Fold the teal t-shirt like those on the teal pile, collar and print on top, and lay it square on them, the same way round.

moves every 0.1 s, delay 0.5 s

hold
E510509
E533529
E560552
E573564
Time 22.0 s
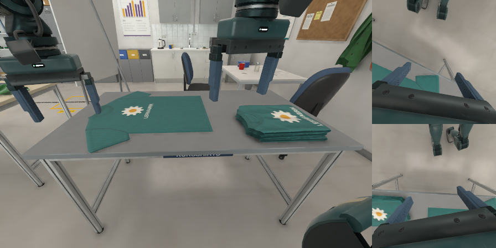C532 R526526321500600501406500467110e593492293 L429541324500600500406500467110e396499257 E481532

E564556
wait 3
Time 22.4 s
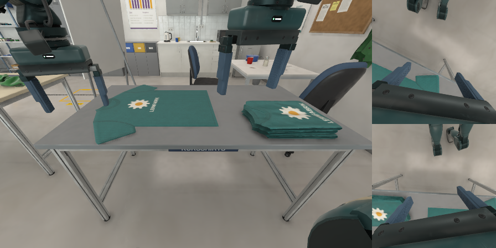C537 R536523318500600501403500478110e599490283 L439539332500600500403500478110e400497269 E487537

hold
hold
hold
hold
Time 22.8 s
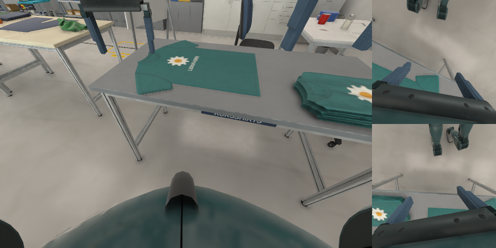C548 R555519310500600501400500499110e609486262 L463535345500600500400500499110e411493292 E500548

R500498500 L500498500
R500493500e500493500 L500493500e500493500
R500485500e500484500 L500485500e500484500
R500477500e500478500 L500477500e500478500
R500473500e499477500 L500473500e501477500
R500475500e499478500 L500475500e501478500
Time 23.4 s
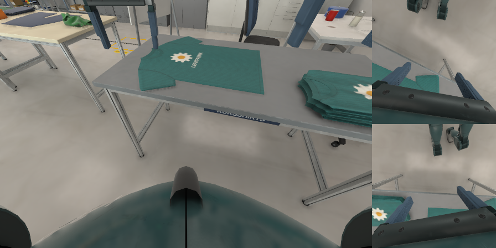C548 R555519310500600501400500500110e609486261 L464534345500600500400500500110e412492292 E500549

R500478500e500479500 L500478500e501479500
R500480500e500480500 L500480500e500479500
R500482500e501480500 L500482500e499480500
R500487500e502481500 L500486500e498481501
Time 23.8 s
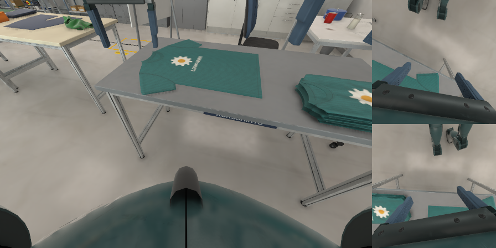C548 R555518310500600501400500500110e608486261 L464533345500600500400500500110e412492292 E500549

R500494500
L500499500
hold
hold
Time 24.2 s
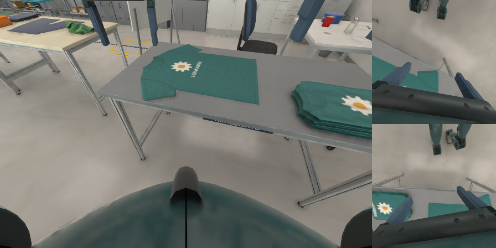C548 R555518310500600501400500500110e608486261 L464533345500600500400500500110e412492292 E500549

hold
R500499500
B505502498
B514505494
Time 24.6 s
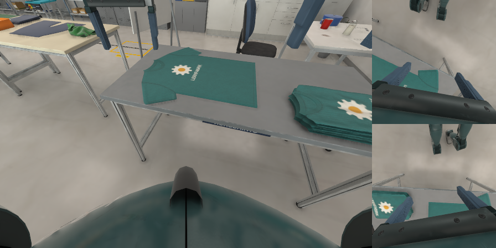C548 R555520310500600501400500500110e609486261 L464535345500600500400500500110e412493292 E500549

B524509489
B533513484
B542516480
B549519477
B555521474
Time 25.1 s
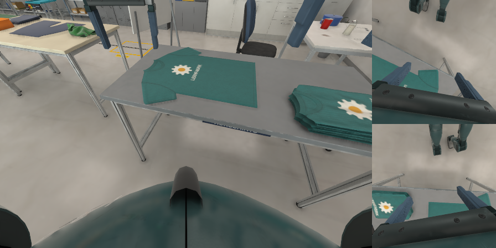C548 R555519310500600501400500500110e608486263 L464534345500600500400500500110e412493294 E500549

B559522472
B563523471
B564524470
B564524470
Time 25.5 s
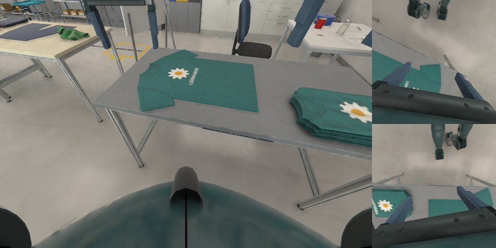C548 R555519310500600501400500500110e608486263 L464534345500600500400500500110e411493296 E500549

B562523471
B559522472
B554520474
B548518478
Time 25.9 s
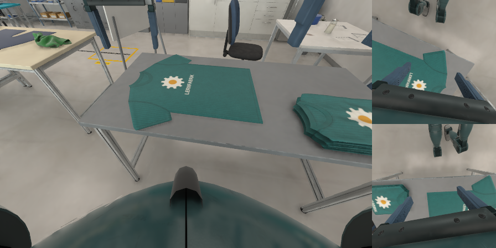C548 R555519310500600501400500500110e608486264 L464534345500600500400500500110e411493297 E500549

B541515481
B532512485
B522509489
B513505494
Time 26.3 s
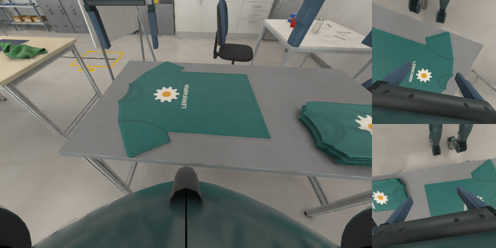C549 R555519310500600501400500500110e608486263 L464535345500600500400500500110e412493296 E500549

hold
hold
hold
hold
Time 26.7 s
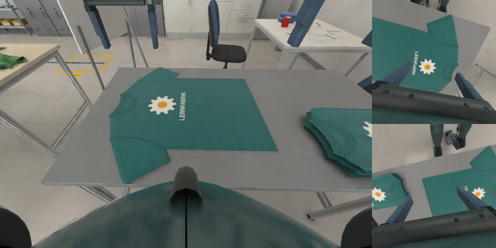C549 R555519310500600501400500500110e609486261 L464535345500600500400500500110e412493293 E500549

hold
hold
hold
R500501500500502500500 L499501500500498500500
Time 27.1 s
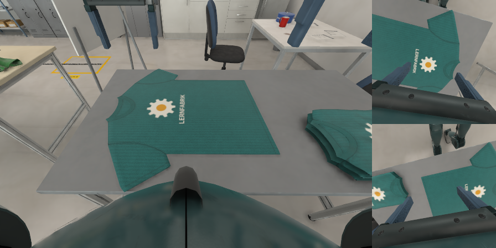C548 R555519310500600501400500500110e609486261 L464534345500600500400500500110e412493292 E500549

R501502501500504500500 L499502500500496500500
R502504502500508500500 L498503500500492500500
R502506503500512500497 L496505500500488500497
R503509504500516500500e503505504 L495507500500484500500
R503510505500520500500e504507505 L494508500500481500500
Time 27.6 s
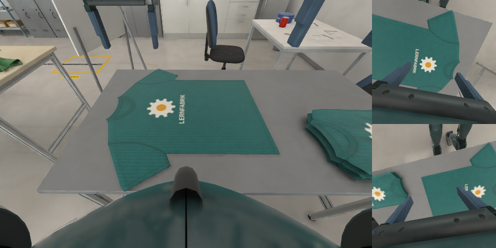C548 R555519310500600501400500500110e609486261 L464534345500600500400500500110e412493292 E500549

R504512506500523500500e503504502 L493509500500477500500
R505514506500526499495e503504502 L492510500500474500495
R505515506500529499500e503506503 L491511500500471500500
R506517507500532500497e505510505 L491513500500468500497
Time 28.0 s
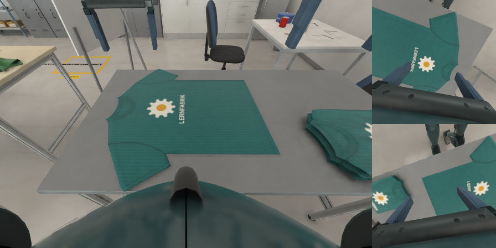C548 R556521311500600501401500514107e610487262 L463536345500600500401500486107e410493292 E500549

R507518508500535500500e505508504 L490514500499465500500
R507519509500537500497e503506503 L489515500500463499497
R507520509500539500500e504509505 L488516500500461500500
R507521510500541499497 L488516500500459500497
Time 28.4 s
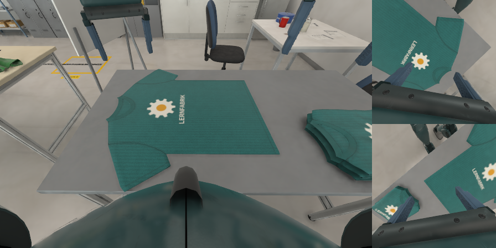C548 R558527314501600501413501548102e611490263 L460540345500600500412500452102e408493290 E500549

R508522510500543499500e504510507 L488517500500457500500
R508522510500544500496e505511506 L487518500500456500496e490505497
R508523510500545500500e504510505 L486517501500455500500e490507498
R508524511500546499496e504511506 L486518501500454500496e488511499
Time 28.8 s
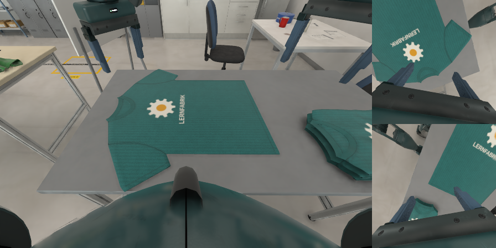C548 R561535317501600500449500586096e613493265 L455547345500600500449500414096e405492288 E500549

R508524511500547499500e503511507 L486519500500454500500e488511499
R508523512501548499496e504513507 L486519500500453500496e487513499
R508524511501548499500e505516507 L486518500500453500500e488511498
R508524511500547500497e504515507 L486519500500453499497e488513499
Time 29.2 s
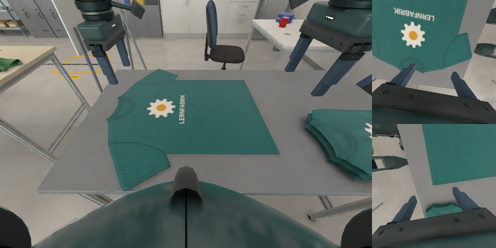C548 R564544322501600499510501599089e615497267 L450554345500600500510500401089e401494287 E500549

R508524511500547500500e503513506 L486519500500453500500e488513499
R508524511500547499496e503514506 L486518500499453500496e489514499
R508523511500546499500 L486518501500454500500e490513499
R508522511500545499497e501509505 L486518501500455500497e489514498
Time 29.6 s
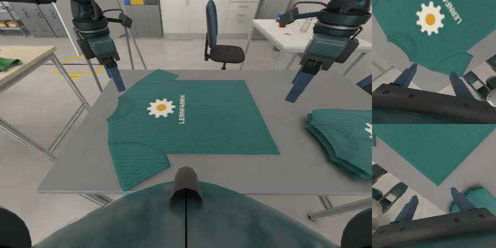C548 R568555327501600499572500569081e616503270 L443562345500600500571500430081e396499286 E500549

R508522510501543499500e501509505 L487517500500457500500
R508522510501542499497e503514505 L488517500499458500497e493509498
R507520509500540499500e502513505 L488515500500460500500e493508497
R507519509500538500500e500508505 L488515500500461500500e492514498
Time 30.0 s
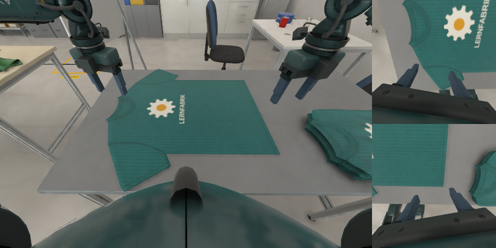C548 R571565332500600498600500507074e617508273 L437570345500600500600500492074e391505286 E500549

R506518509501536500500 L489514500500464500500
R506517508500534499495 L490514500500466500495
R506516507500531499500 L491512501500469500500
R505514507500528499500 L492511500499472500500
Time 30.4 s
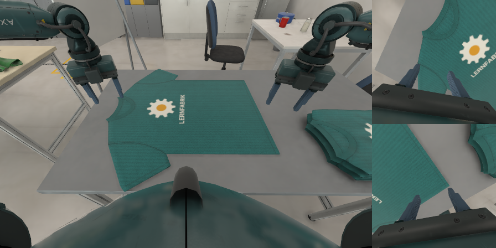C548 R574575336500600499584500446068e618513276 L432578345500600500585500553068e388509285 E500549

R504512506500525500500e500509504 L492510500500476500500
R504511505501521500500e502513503 L493509500500479500500
R504509504501518500500e502511502 L495507500500482500500e496506498
R503507503500514500497 L496505500500486500497e496508499
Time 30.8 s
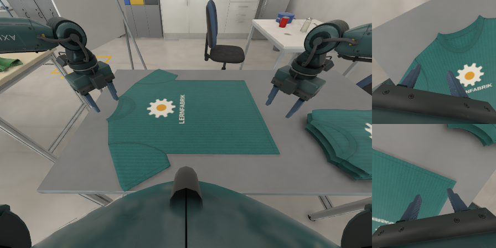C548 R577582340500600499546499411063e617515278 L427584345500600500547500588063e385513284 E500549

R501505502500509500500 L497504500500491500500e496509499
R500503502500506500500 L498502500500494500500e497508500
hold
hold
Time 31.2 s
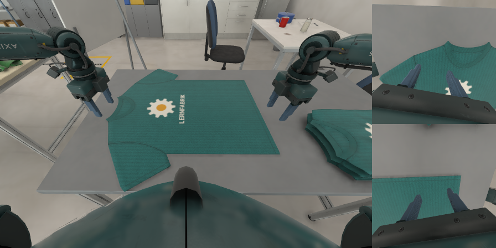C548 R579587342500600500512500401063e618519279 L424588345500600500514500599063e384514283 E500549

hold
hold
hold
R500504499 L500504500
